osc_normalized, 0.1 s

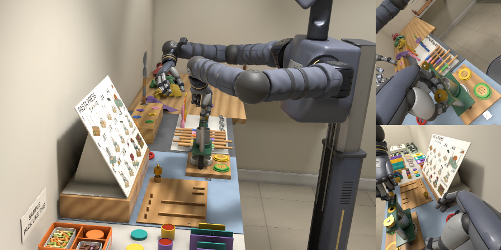R 502 -244 1057, -42 53 -73, 78 62 0, 62, tips 14 8 124, 24 85 125, 6 85 125, -10 40 66, -22 39 60. L 421 -17 1022, 1 -1 -100, 35 93 0, 21, tips 16 -29 124, 24 -66 125, 5 -65 125, -10 -43 56, -22 -42 51. Base. Camera 717 1596 1521, -14 -94 -31, -99 13 6

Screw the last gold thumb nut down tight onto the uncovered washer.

[0.000, 0.000, 0.000, 0.000, 0.000, 0.000, -0.29, 0.000, 0.000, 0.000, 0.000, 0.000, 0.000, 0.000, 0.000, 0.000, 0.000, 0.000, 0.000, 0.000, 0.000, 0.000, 0.000, -0.003, 0.000, 0.005, 0.001, -0.308, 0.86, 0.000, 0.000, 0.000, 0.000, 0.000, 0.000, 0.000, 0.000, 0.000, 0.000, 0.000, 0.000, 0.000, 0.000, 0.000, 0.000, 0.000, 0.000]
